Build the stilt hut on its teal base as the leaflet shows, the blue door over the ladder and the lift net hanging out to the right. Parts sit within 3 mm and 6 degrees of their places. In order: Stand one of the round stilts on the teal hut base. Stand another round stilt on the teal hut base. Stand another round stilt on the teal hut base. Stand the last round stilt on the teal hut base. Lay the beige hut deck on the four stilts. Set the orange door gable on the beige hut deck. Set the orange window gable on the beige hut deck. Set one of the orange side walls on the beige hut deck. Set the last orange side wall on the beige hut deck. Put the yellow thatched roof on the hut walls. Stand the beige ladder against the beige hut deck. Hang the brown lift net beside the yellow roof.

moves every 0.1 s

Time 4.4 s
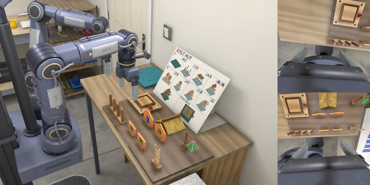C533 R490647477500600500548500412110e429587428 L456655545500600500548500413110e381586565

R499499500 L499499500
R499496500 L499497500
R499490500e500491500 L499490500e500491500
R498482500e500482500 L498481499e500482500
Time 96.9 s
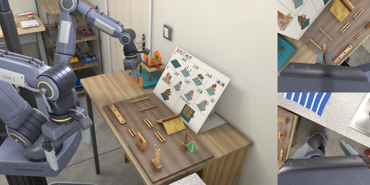C533 R453635379500600500445500417110e382574412 L500667541519598491459499409005e420577565

L507487554501483500500
L508487554501484500500
L509487554501484500500
L509487553500485500500
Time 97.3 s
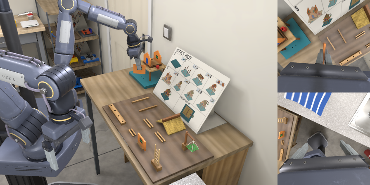C533 R453635379500600500445500417110e382574412 L504661564520598496482500402005e418577566

L509488552500485500500
L509488553500484500500
L510488553501484500500
L510488552501485499500
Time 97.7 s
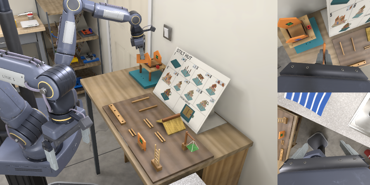C533 R453635379500600500445500417110e382574412 L508656586520598501505500400005e422579568

L511488552501485499500e515510513
L511488552500485500500
L512488554500485500500
L512489552501485500500
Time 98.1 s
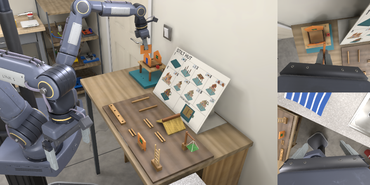C533 R453635379500600500445500417110e382574412 L514651609520598505527500404005e430584574

L512491552501485500500
L512496549501486500500
L509510538501490499500
L506521526501493499500
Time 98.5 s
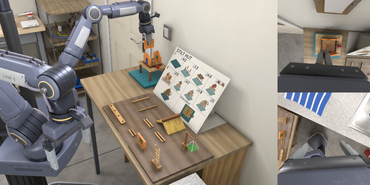C533 R454635379500600500445500417110e382574412 L519653628518598509544500410005e441593580

L502522514500496499500
L500516504500498500500
L499509500
hold
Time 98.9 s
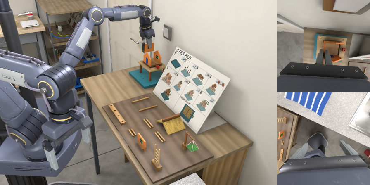C533 R453635379500600500445500417110e382574412 L520659630518598510546500411005e443596582

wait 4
L499498498
hold
hold
hold
L498502499500501499500
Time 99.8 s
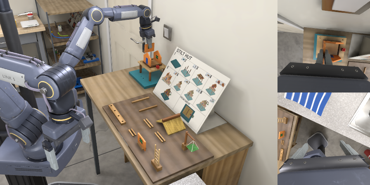C533 R453635379500600500445500417110e382574412 L520659630518598510546500411005e443596582

L498505498
L498506499
L499504499
L499505499
